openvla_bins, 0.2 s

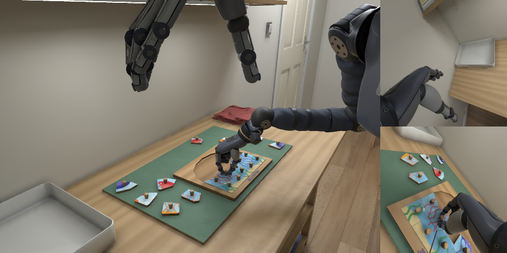R 123 152 973, 0 93 38, -98 -8 20, 2, tips 15 34 124, 16 58 126, 6 45 67, -10 41 59, -21 41 54. L 8 -56 301, 1 93 37, 99 -5 10, 96, tips 15 12 123, 21 -106 124, 4 -106 125, -13 -107 122, -28 -104 102. Base. Camera 543, -1 -93 -37

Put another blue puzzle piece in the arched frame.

128 129 129 128 128 128 15 128 124 129 128 132 129 128 128 128 128 128 129 128 128 128 128 128 128 128 128 128 255 128 128 128 128 128 128 128 128 128 128 128 128 128 128 128 128 128 128
